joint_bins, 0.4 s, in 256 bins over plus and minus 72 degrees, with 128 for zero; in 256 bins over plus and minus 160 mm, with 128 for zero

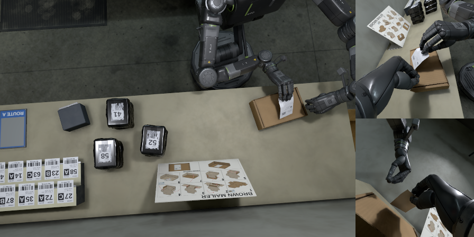R joints 67 24 -91 117 -39 -87 79, 525 -4 162, 91 -2 -41, 41 20 89, 0, tips 15 40 124, 21 52 125, 4 52 125, -13 47 122, -27 50 109. L joints 89 24 -70 56 110 -83 -40, 573 90 157, -21 -5 -98, -24 97 0, 0, tips 14 -42 124, 21 -52 126, 4 -53 125, -12 -51 122, -28 -53 110. Torso joints 268. Base. Camera 635 -585 1339, -15 4 -99, 31 95 0

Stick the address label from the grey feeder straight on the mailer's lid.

125 127 127 126 124 127 130 0 128 128 128 128 128 128 128 128 128 128 128 128 128 128 128 127 127 128 128 127 129 128 0 128 128 128 128 127 128 128 128 128 128 128 128 128 128 128 128 128 128 128
